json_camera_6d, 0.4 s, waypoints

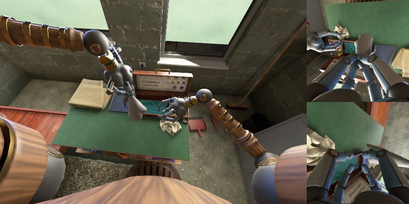R 58 79 788, -76 39 52, -50 -86 -10, 43, tips 0 -32 179, 32 0 179, 0 31 179, -31 0 179. L -128 -53 640, 25 54 81, -73 65 -20, 0, tips 0 11 181, 10 1 182, -1 -8 183, -14 -2 179. Camera 1708, 0 -53 -85
{"right": {"position": [0.058, 0.079, 0.788], "rotation": [-0.405, 0.336, -0.850, -0.504, -0.858, -0.099], "gripper": 0.043, "thumb": [0.000, -0.032, 0.179], "index": [0.032, 0.000, 0.179], "middle": [0.000, 0.031, 0.179], "ring": [-0.031, 0.000, 0.179]}, "left": {"position": [-0.128, -0.053, 0.640], "rotation": [0.631, 0.540, -0.556, -0.734, 0.648, -0.203], "gripper": 0.000, "thumb": [0.000, 0.011, 0.181], "index": [0.010, 0.001, 0.182], "middle": [-0.001, -0.008, 0.183], "ring": [-0.014, -0.002, 0.179]}}

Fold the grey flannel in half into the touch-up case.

{"right": {"position": [0.058, 0.079, 0.788], "rotation": [-0.405, 0.336, -0.850, -0.504, -0.858, -0.099], "gripper": 0.043, "thumb": [0.000, -0.032, 0.179], "index": [0.032, 0.000, 0.179], "middle": [0.000, 0.031, 0.179], "ring": [-0.031, 0.000, 0.179]}, "left": {"position": [-0.128, -0.053, 0.640], "rotation": [0.631, 0.540, -0.556, -0.734, 0.648, -0.203], "gripper": 0.000, "thumb": [0.000, -0.006, 0.171], "index": [-0.014, 0.000, 0.169], "middle": [0.000, 0.016, 0.170], "ring": [0.004, 0.000, 0.169]}}
